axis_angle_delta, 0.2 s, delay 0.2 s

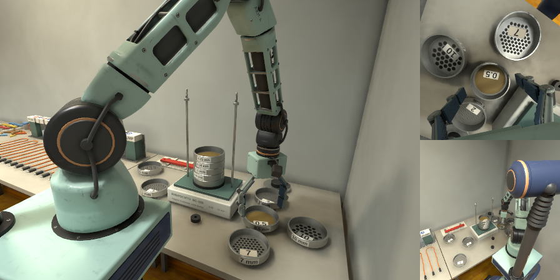R 387 -253 50, -1 0 -100, -63 78 1, 126. Base. Camera -240 -299 465, 90 31 -31, 33 -94 2

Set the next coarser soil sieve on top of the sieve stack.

position: 0.0 0.0 -0.4; rotation: -0.83 -0.54 -0.11 0.2
